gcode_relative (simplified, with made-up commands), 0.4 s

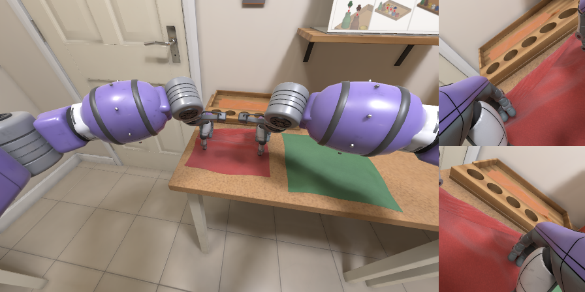R 613 -68 20, 0 0 -100, 100 -3 0, 51, tips 14 14 124, 21 80 126, 4 80 126, -13 80 122. L 612 111 21, 0 0 -100, -100 3 0, 47, tips 14 -16 124, 21 -78 126, 4 -78 125, -13 -78 122. Base. Head 8 42. Camera 213 12 362, 74 10 -67, 14 -99 0

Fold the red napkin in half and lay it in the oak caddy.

T1 G91 G1 X0.0 Y0.0 Z-3.5 A0.0 B0.0 C0.0 S51.7
T2 G91 G1 X-1.0 Y-0.2 Z-3.6
